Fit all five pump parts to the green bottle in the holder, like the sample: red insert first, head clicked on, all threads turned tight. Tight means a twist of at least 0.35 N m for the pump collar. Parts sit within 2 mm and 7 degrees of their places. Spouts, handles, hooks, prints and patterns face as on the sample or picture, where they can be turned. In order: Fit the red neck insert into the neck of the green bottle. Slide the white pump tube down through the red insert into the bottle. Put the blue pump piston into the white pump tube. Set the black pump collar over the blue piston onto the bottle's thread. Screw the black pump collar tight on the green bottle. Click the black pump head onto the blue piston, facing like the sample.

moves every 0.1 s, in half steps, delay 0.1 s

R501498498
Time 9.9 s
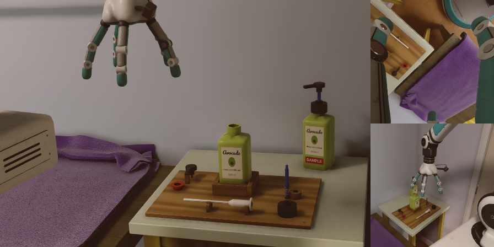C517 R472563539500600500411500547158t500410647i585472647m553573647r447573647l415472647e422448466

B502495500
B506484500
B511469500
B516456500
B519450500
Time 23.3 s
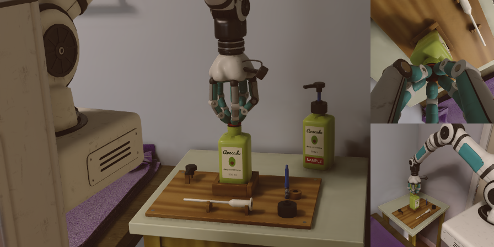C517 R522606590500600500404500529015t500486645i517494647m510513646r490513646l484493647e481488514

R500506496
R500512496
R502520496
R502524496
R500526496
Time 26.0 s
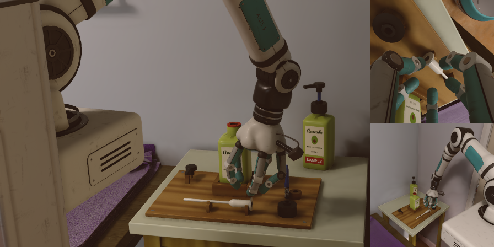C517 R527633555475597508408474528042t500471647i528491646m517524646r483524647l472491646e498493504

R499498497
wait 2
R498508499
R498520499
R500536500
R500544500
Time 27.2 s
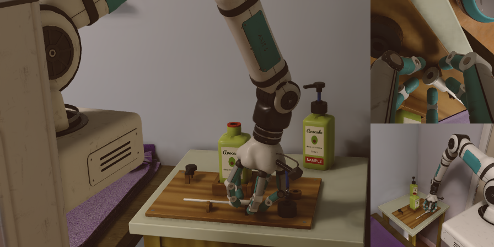C517 R527644556475597507408474528042t500471647i528491646m517524646r483524647l472491646e501501507

R499498497
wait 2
Rt500503500i497501500m498498500r502497500l503501500
Rt500505500i496501500m498497500r503496500l504502500
Ri495501500m498497500r503496500
Rt500505500i495502500m498496500r503496500l504502500
Rt500505500i495502500m498496500r503496500l504501500
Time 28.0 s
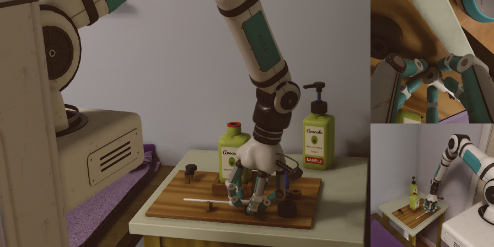C517 R527644555475597508408474528034t500475647i524492647m515521646r485520647l476492646e501501507

Rt500505500i495502500m497496500r503496500l504501500
Rt500505500i495502500m500501500r501500500l505501500
Rt500505500i500500499l505501500
Rt500505500i500500499r500501499l500500499
Rt500505500l499500499
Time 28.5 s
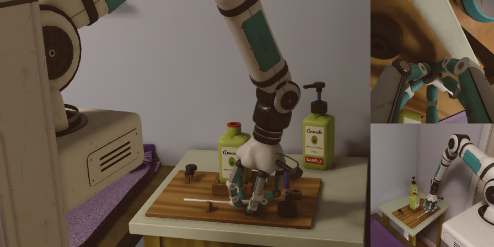C517 R527644555475597508408474528028t500483647i522493647m515520647r486519647l480494647e501501507

Rt500505500
Rt500505500
Rt500505500
Rt500501500m499499500r501499500l501500500
Rt500503497i494502497m496495497r504495497l506501497
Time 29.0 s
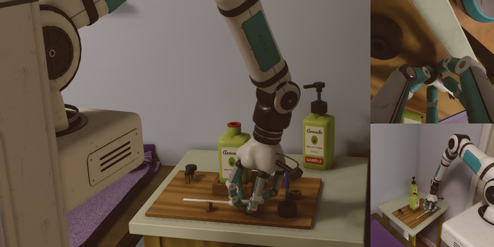C517 R527644555475597508408474528024t500490647i522493647m515520647r486519647l478494646e501501507

Rt500504497i491503496m495493497r506492496l508502497
R501492498t500505497i491503496m495493496l508502496
R501482498i491503495m495494496r506493496l509502496
R498464499t500504497i490502495m494495496l509503495
R499448502m494496497
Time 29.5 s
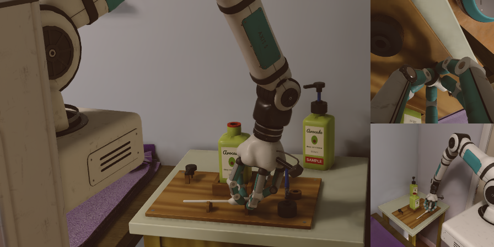C517 R527641555475597508408474528016t500492645i520495646m514516644r487515645l481494645e501500507

R502430510498500490500m494498498r507496496l509501496
R501418523493500478500t500501500i490501496
R500410534489500469500i495502498m493497497r508498497l506499498
R500408538488500467500t500501500m494496497r505497498l505501498
R500408538490500468500
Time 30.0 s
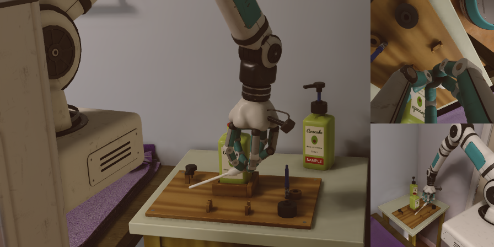C517 R528621561492600503405492529013t500495643i515494644m514515645r487513644l486494643e491486505

R502408539490500468500r506497497
R503408538488500467500m495496497
R503408538488500467500
R503410538489500465500
R503408538491500466500
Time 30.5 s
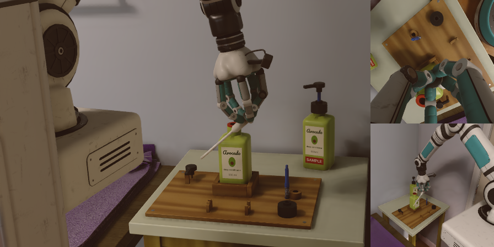C517 R529597572523597493407524528012t500495643i515494644m514515645r487513644l486494643e477475504

R501410537490500468500t500496502i502500501m498502500r502502500l496500502
R503408538488502467500
R504410536488502467500r502502500
R504412536489500465500t500501499i497502498m496497498r505498498l503501498
R504430531490500468500t500504498i494502497m495494497r506496497l506502497
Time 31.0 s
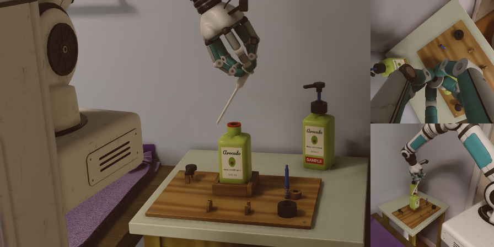C517 R531572582551584484420554525017t500492645i516494645m514517645r487514645l483494645e467473506

R501462523491500470500i495502497
R502492513492500477500
R502512505495498484500t500497501i503499501m498501499r501502500l497499501
R501516498t500497502m497501500
R500510496499500497500
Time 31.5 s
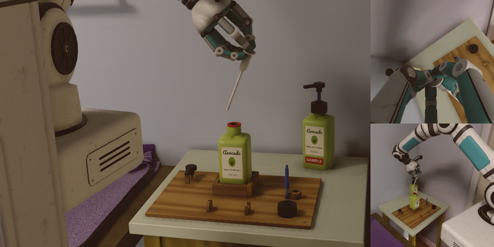C517 R531566587568570479433571520014t500493644i515495643m514515645r488513644l485495644e463477512

Rt500500501i499500500m497499499r503500499l500501500
Rt500504497i495502497m494495496r506495496l505502497
Rt500504497r506495496
Rr506496497
Rt500499500i500500501m496498498r504500499l501500500
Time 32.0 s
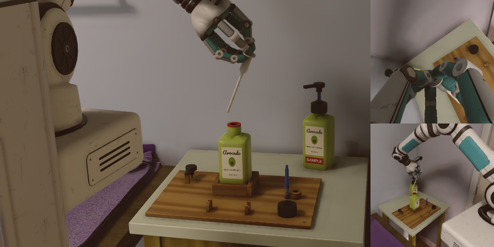C517 R531567587569570479433572520013t500494643i514496643m514515645r487512644l486495643e463477513

Rt500497502i503499502m498501500r502503501l497499502
hold
hold
Rt500502499i498501499m496497498r504498498l502501499
Rt500504497i495502497m494495496r506495496l505502497
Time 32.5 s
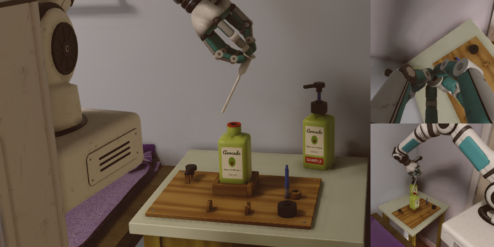C517 R531567587568570479433572520017t500492645i516495644m514516645r487515645l483494644e463477512

hold
Rt500502499i496501498m494496497r505497497
Rt500497502i503499502m498501500r502502501l497499502
hold
hold
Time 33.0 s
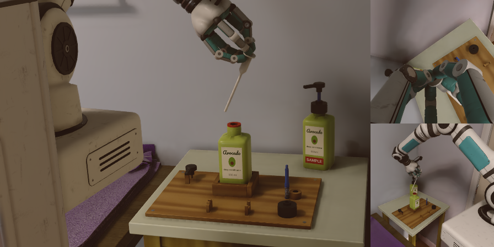C517 R531567587568570479433572520014t500493644i515496644m514515645r488513644l485495644e463477512

Rt500501499i498500499m496498498r504498498l502501499
Rt500504498i495501497m494495496r505496496l505502497
hold
Rm494496497
Rt500498501i502499501m497500500r502502500l499500501
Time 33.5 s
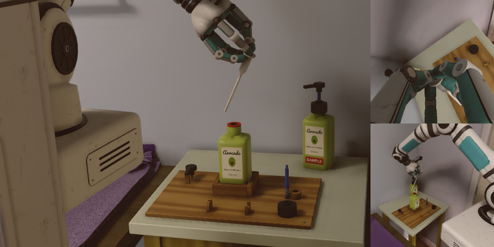C517 R531567587568570479433572520013t500495643i514496643m514515644r488512644l486495643e463477512

Rt500498501i501499501m496500499r503501500
R499498497499498497500t500501499i497500499m494496497r505498498l503501499
R496498498497494492500i496501498l504501498
R491498500496488486500
R486498501492482480500
